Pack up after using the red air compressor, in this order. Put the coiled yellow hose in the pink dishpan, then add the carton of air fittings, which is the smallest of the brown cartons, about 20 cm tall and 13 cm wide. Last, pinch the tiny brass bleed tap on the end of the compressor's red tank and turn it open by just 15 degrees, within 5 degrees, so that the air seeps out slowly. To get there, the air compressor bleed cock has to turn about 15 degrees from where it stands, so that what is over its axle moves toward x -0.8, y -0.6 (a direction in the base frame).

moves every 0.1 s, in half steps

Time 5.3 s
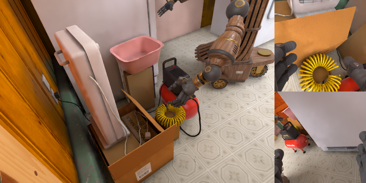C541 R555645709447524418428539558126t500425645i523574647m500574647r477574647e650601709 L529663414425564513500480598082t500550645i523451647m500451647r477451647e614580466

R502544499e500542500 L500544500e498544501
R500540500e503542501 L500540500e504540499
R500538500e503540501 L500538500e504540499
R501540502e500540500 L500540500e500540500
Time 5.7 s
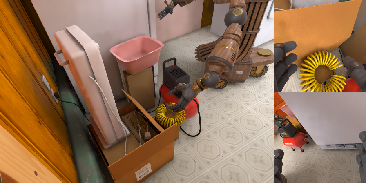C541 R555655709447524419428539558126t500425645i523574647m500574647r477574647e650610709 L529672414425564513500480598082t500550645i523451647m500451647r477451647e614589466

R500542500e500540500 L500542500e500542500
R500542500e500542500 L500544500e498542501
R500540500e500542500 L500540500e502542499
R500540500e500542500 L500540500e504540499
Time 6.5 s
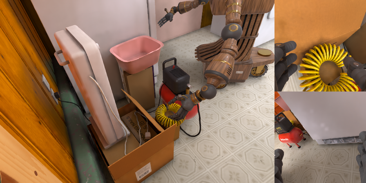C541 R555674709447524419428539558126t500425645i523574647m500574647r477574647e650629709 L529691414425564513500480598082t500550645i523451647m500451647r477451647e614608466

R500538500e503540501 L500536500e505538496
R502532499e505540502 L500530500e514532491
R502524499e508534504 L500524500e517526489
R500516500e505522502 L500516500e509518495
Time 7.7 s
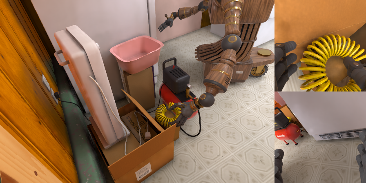C541 R555689709447524418428539558126t500425645i523574647m500574647r477574647e651645709 L529706414425564513500480598082t500550645i523451647m500451647r477451647e616623465

R500550500e495542498 L500550500e486548509
R500542500e497540499 L498544501e497542503
R500538500e501540502 L500538500e504540499
R500530500e506540504 L500530500e516532490
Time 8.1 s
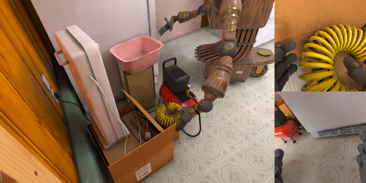C541 R555699709447524418428539558126t500425645i523574647m500574647r477574647e650655709 L529716414425564513500480598082t500550645i523451647m500451647r477451647e615633466

R500516500e508526504 Le519518489
L500502500
hold
hold
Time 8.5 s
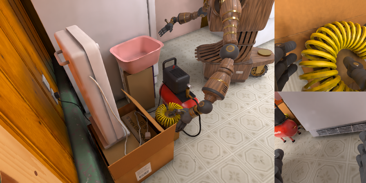C541 R555701709447524419428539558126t500425645i523574647m500574647r477574647e651658710 L529718414425564513500480598082t500550645i523451647m500451647r477451647e617635464

R500500500
Lt500497500i500502500m500502500r500502500
L503498501t500494500i500505500m500505500r500505500
L505496502t500492500i500507500m500507500r500507500
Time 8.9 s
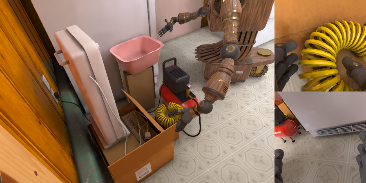C541 R555701709447524419428539558126t500425645i523574647m500574647r477574647e651658710 L530718414425564513500480598076t500547645i523454647m500454647r477454647e617635464

Lt500490500i500512500m500512500r500512500
Li500512500m500512500r500512500
Lt500493500i500512500m500512500r500512500
Lt500489500i500512500m500512500r500512500
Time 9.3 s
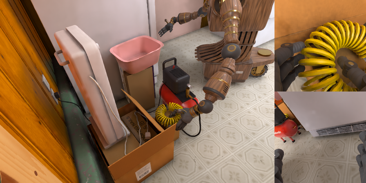C541 R555701709447524419428539558126t500425645i523574647m500574647r477574647e651658710 L530718414425564513500480598055t500539645i523466647m500466647r477467647e619634463

Lt500488500i500501500m500499500r500505500
Lt500493500i500498500m500498500r500505500
Lt500497499i500503499m500503499r500501500
Lt500490497i500511498m500510499r500506499
Lt500480494i500514498m500514498r500512497
Lt500476492i500514497m500514497r500513496
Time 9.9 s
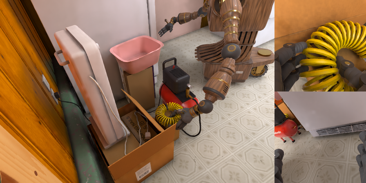C541 R555701709447524419428539558126t500425645i523574647m500574647r477574647e651658710 L530718414425564513500480598047t500533645i523470646m500468647r477473647e619634463

Lt500475492i500514497m500515497r500513496
hold
hold
L502490499
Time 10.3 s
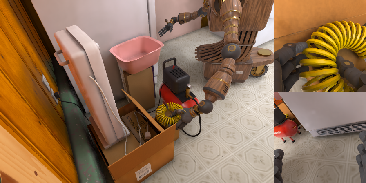C541 R555701709447524419428539558126t500425645i523574647m500574647r477574647e651658710 L530718414424564513500480598046t500532645i523470646m500468647r477473646e619634463

L503480501
L497458510500504500500
L486438520502508499500
L463428532503516501500
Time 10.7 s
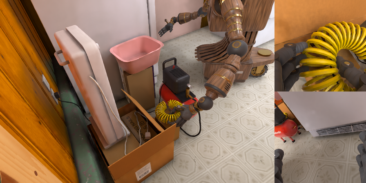C541 R555701709447524419428539558126t500425645i523574647m500574647r477574647e651658710 L529710416425565515503480598046t500532645i523470646m500468647r477473646e624625457

L441424538501522502500
L429420532496526501500
L428418524494526502500
L438422510493522498500
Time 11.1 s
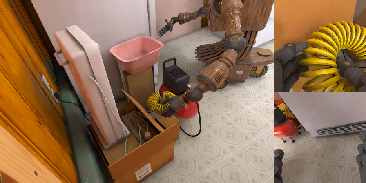C541 R555701709447524419428539558126t500425645i523574647m500574647r477574647e651658710 L514694423428565526521484596046t500532645i523470646m500469647r477473646e617619456

L449426499494518496500
L457428494496512495500
L466432489495508493500
L471432485494506494500
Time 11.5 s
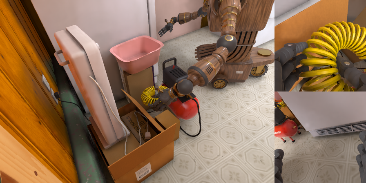C541 R555701709447524419428539558126t500425645i523574647m500574647r477574647e651658710 L504679422434569530531489595046t500532645i523470646m500469647r477473646e606618459

L469428485494504496500
L466414487496504501500
L458402490497504510500
L454398495494506519500
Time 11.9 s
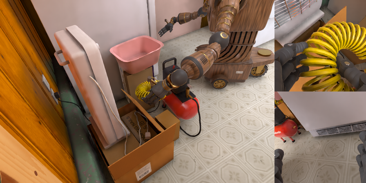C541 R555701709447524419428539558126t500425645i523574647m500574647r477574647e651658710 L496661419434570528534494594046t500532645i523470646m500469647r477473646e596613461

L451402505493508528500
L449406512495508534500
L447410519494508536500
L447410523493508534500
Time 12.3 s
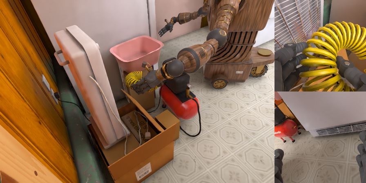C541 R555701709447524419428539558126t500425645i523574647m500574647r477574647e651658710 L484641421421554529540509591046t500532645i523470646m500469647r477473646e594610461

L448410527492506532500
L446410534489506529500
L446412540487508524500
L447414549487508517500
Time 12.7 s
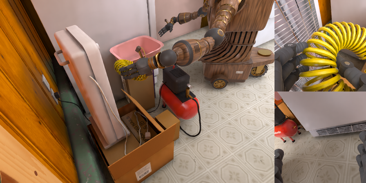C541 R555701709447524419428539558126t500425645i523574647m500574647r477574647e651658710 L472621428413538530541527587046t500532645i523471646m500469647r477473646e590609463

L451420558484508514500
L456424567484510514500
L461432576484512514500
L466438584483514512500
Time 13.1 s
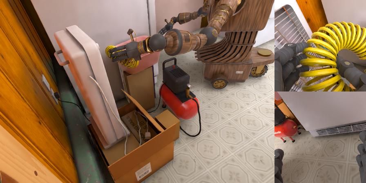C541 R555701709447524419428539558126t500425645i523574647m500574647r477574647e651658710 L461605443411533532544543579046t500532645i523471646m500469647r477473646e584609467

L470442589483514511500
L476446594481512511500
L484452597481512511500
L490462601480512509500
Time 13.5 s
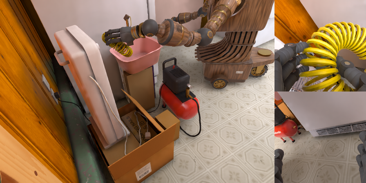C541 R555701709447524419428539558126t500425645i523574647m500574647r477574647e651658710 L455594464412531535547558566046t500533645i523471646m500469647r477473646e580612471

L497472603477510508500
L504492607473510508500
L513512602472510506500
L521538594472510504500
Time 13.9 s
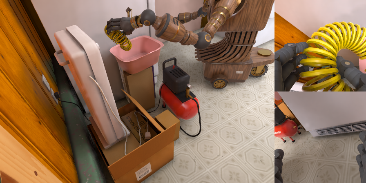C541 R555701709447524419428539558126t500425645i523574647m500574647r477574647e651658710 L456593487412533535547573549046t500533645i523471646m500469647r477474646e580618474

L528556584471510502500
L528572571474508499500
L524578555478508497500
L515578535484508497500
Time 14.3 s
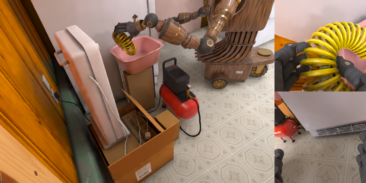C541 R555701709447524419428539558126t500425645i523574647m500574647r477574647e651658710 L461609503414540533549582530046t500533645i523471646m500469647r477474646e586627474

L504566516491504499500
L497544503496502499500
L497520497
L499504498
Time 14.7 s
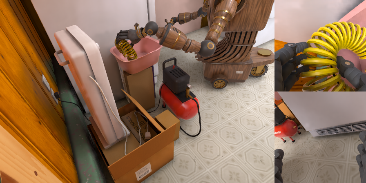C541 R555701709447524419428539558126t500425645i523574647m500574647r477574647e651658710 L461620505415541533550583525046t500533645i523471646m500469647r477474646e588631475

hold
hold
hold
L502496499499500498500i500512497r500511497
L499498498
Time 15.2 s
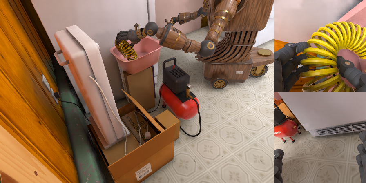C541 R555701709447524419428539558126t500425645i523574647m500574647r477574647e651658710 L461620505415542533550583525046t500533645i523471646m500469647r477474646e588631475

L499504498
L499510496502502499500
L496518495
L494526496502502499500
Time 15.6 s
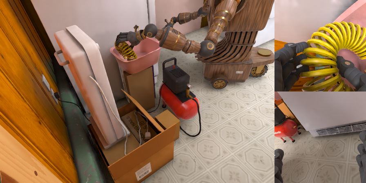C541 R555701709447524419428539558126t500425645i523574647m500574647r477574647e651658710 L460623504416542534551583525046t500533645i523471646m500469647r477474646e588632476

L494528496501502497500
L494526494501502497500
L494522496502502499500
L497518497502502499500
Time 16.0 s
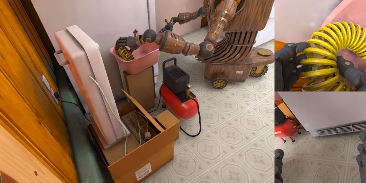C541 R555701709447524419428539558126t500425645i523574647m500574647r477574647e651658710 L458630503417542536552582525046t500533645i523471646m500469647r477474646e588634478

L499510496
L499504498
hold
hold
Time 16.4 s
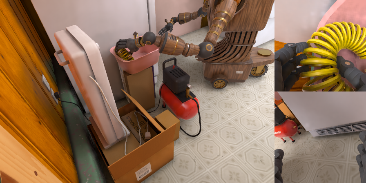C541 R555701709447524419428539558126t500425645i523574647m500574647r477574647e651658710 L458633503417542536552582525046t500533645i523471646m500469647r477474646e588635478

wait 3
L502494499
L504492499
hold
hold
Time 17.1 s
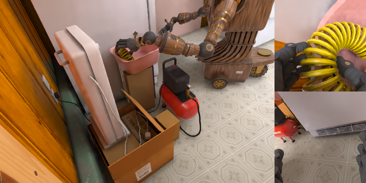C541 R555701709447524419428539558126t500425645i523574647m500574647r477574647e651658710 L458632502417542536552582525046t500533645i523471646m500469647r477474646e588635478

L501498502t500478494i500511498m500513497r500510499
Lt500490498i500505499m500506499r500504499
Lt500501500i500499500m500499500r500499500
Lt500501500i500498500m500498500r500498500
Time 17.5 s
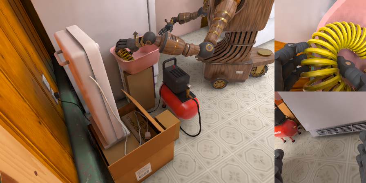C541 R555701709447524419428539558126t500425645i523574647m500574647r477574647e651658710 L458632503417542536552582525048t500535645i523471646m500469647r477474646e588635478

Lt500502500i500496500m500496500r500496500
Lt500502500i500495500m500495500r500495500
Lt500508500i500490500m500491500r500488500
Lt500512499i500488500m500490500r500486500
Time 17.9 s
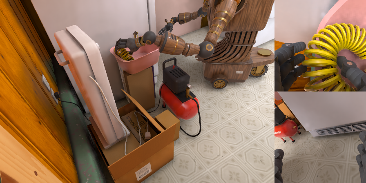C541 R555701709447524419428539558126t500425645i523574647m500574647r477574647e651658710 L458632503417542536552582525057t500538645i523465647m500464647r477468646e588635478

Lt500509499
Lt500504500
Lr500497500
hold
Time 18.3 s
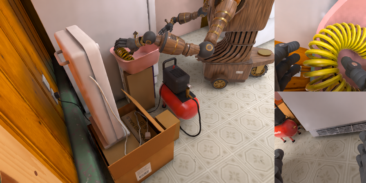C541 R555701709447524419428539558126t500425645i523574647m500574647r477574647e651658710 L458632503417542536552582525072t500546645i523456647m500457647r477457646e588635478

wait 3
L500500500
hold
L499500498
hold
L500500500
Lt500501500i500498500m500498500r500498500
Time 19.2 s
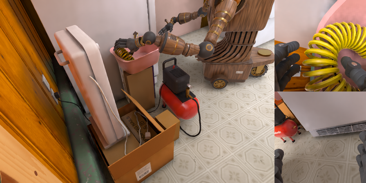C541 R555701709447524419428539558126t500425645i523574647m500574647r477574647e651658710 L458632503417542536552582525072t500546645i523456646m500456647r477456646e588635478

L504498501t500510500i500489500m500489500r500489500
L513494500t500517500i500481500m500482500r500481500
L526486501t500524499i500478500m500480500r500477500
L537480504t500517500i500486500r500486500
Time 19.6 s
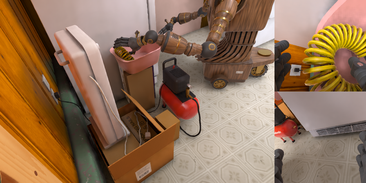C541 R555701709447524419428539558126t500425645i523574647m500574647r477574647e651658710 L462630503417542536552582525108t500564646i523436647m500438647r477436647e591633475

L552472503501502497500i500490500m500489500r500490500
L566464502499502492500t500505500
L566458489497502480500t500505500m500496500
L556456472496500470500t500503500
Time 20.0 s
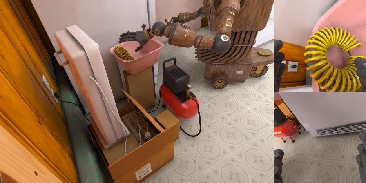C541 R555701709447524418428539558126t500425645i523574647m500574647r477574647e651658710 L476623501422551536561576523125t500572645i523429647m500429647r477429647e601618461

L546460452494498466500
L541464436492496465500
L539476424492494465500
L537496419492490465500
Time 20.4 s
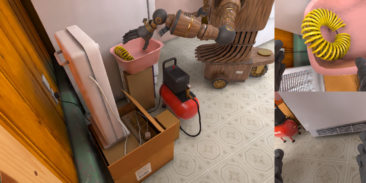C541 R555701709447524418428539558126t500425645i523574647m500574647r477574647e651658710 L485617486437572529578559523126t500573645i523429647m500429647r477429647e602605457

L534518418492488467500
L529542420491488469500
L526558425490486472500
L526568431491486476500
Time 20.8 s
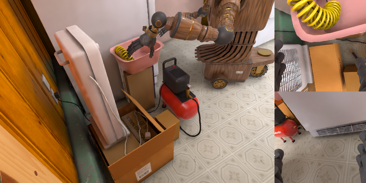C541 R555701709447524419428539558126t500425645i523574647m500574647r477574647e651658710 L492627469453586519587541528126t500573645i523429647m500429647r477429647e600605457

L528576437492486477500
L528580441493486479500
L527582446491486482500
L529584449492488484500
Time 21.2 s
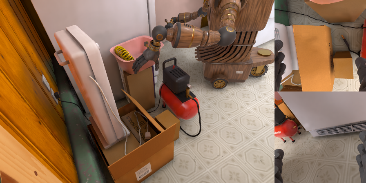C541 R555701709447524419428539558126t500425645i523574647m500574647r477574647e651658710 L498646456465593509589530535126t500573645i523429647m500429647r477429647e603606457

L531584455493488486500
L533586456493488486500
L538584457493488486500
L541584460493488487500
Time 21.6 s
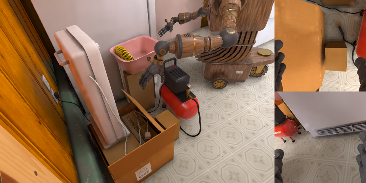C541 R555701709447524419428539558126t500425645i523574647m500574647r477574647e651658710 L506665446475597502588522542126t500573645i523429647m500429647r477429647e606609456

L542584462494488489500
L545584465495490491500
L545584467495490491500
L546584469494490494500
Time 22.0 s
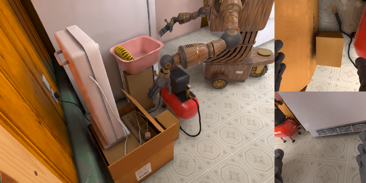C541 R555701709447524419428539558126t500425645i523574647m500574647r477574647e651658710 L516684438482598496586518548126t500573645i523429647m500429647r477429647e609611455

L546586469494492494500
L546586469496492495500
L536586470497494497500
L525584470495494498500
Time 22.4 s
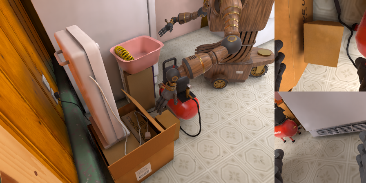C541 R555701709447524419428539558126t500425645i523574647m500574647r477574647e651658710 L525704431485599492584517552126t500573645i523429647m500429647r477429647e613619457

L511568477
L502546489
L499524496
L497508499
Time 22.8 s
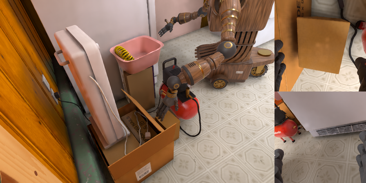C541 R555701709447524419428539558126t500425645i523574647m500574647r477574647e651658710 L526713428485599491583517553126t500573645i523429647m500429647r477429647e611629462

hold
hold
hold
hold
hold
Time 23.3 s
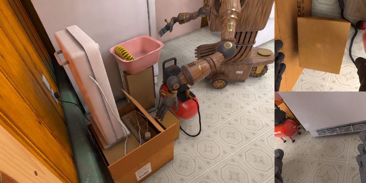C541 R555701709447524419428539558126t500425645i523574647m500574647r477574647e651658710 L526713428485598491583517553126t500573645i523429647m500429647r477429647e611630463

hold
hold
L497508499
L496520495
L494534496
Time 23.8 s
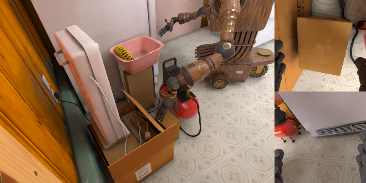C541 R555701709447524419428539558126t500425645i523574647m500574647r477574647e651658710 L525715428485599491583517553126t500573645i523429647m500429647r477429647e609632464

L495542498
L496540499
L500536500
L500536500
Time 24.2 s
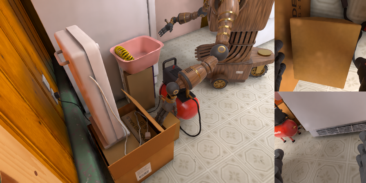C541 R555701709447524419428539558126t500425645i523574647m500574647r477574647e651658710 L525724427485599491583517553126t500573645i523429647m500429647r477429647e605638470

L500534500
L500524500
L500516500
L500508500
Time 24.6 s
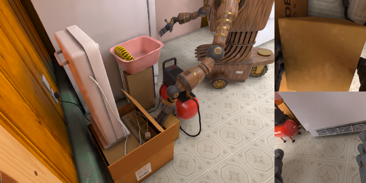C541 R555701709447524419428539558126t500425645i523574647m500574647r477574647e651658710 L524730427485599491583517553126t500573645i523429647m500429647r477429647e601640474

hold
hold
Lt500496500i500503500m500503500r500503500
Lt500489500i500511500m500511500r500511500
Lt500489499
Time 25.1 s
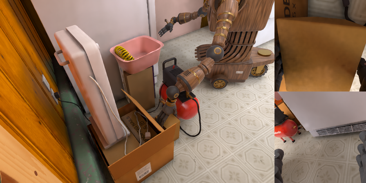C541 R555701709447524419428539558126t500425645i523574647m500574647r477574647e651658710 L525730427485598491583517553118t500569646i523433647m500433647r477433647e601640474

Lt500491499m500503500r500503500
Lt500497500i500499500m500498500r500499500
Lt500496502i500504501m500504501r500504501
Lt500486504i500510502m500512502r500512502
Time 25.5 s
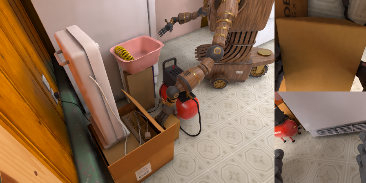C541 R555701709447524419428539558126t500425645i523574647m500574647r477574647e651658710 L525730427485598491583517553110t500563645i523436647m500435647r477436647e601640474

Lt500478503i500516502m500516502r500516502
Li500514502m500513502r500514502
Lt500476501i500515501m500515501r500515501
hold
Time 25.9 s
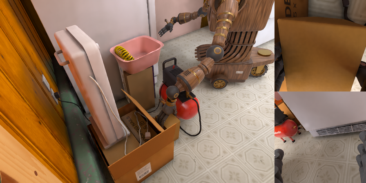C541 R555701709447524419428539558126t500425645i523574647m500574647r477574647e651658710 L524730427485598491583517553105t500562646i523439647m500439647r477439647e601640474

hold
Li500514502
hold
R500496500 L501498504
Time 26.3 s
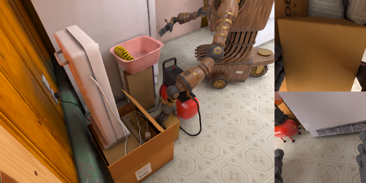C541 R555701709447524419428539558126t500425645i523574647m500574647r477574647e651658710 L525730427485598490583518553105t500562646i523439647m500439647r477439647e601640474

R500490500e500490500 L499492504e501492502
R500482500e499482498 L499484504e497482503
R500476500e497474499 L498472501e498474501
R502472499e499470498 L499460498e501468497
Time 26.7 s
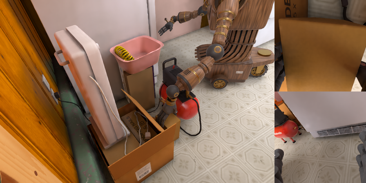C541 R555697709447524419428539558126t500425645i523574647m500574647r477574647e651654710 L525728428486599491583517553105t500563646i523440647m500440647r477440647e601637474

R503466501e500464500 L499452498e501460497
R501460502e500460500 L500444500e506454494
R500454500e503458501 L500440500e509452490
R500448500e505458502 L500438500e509452490
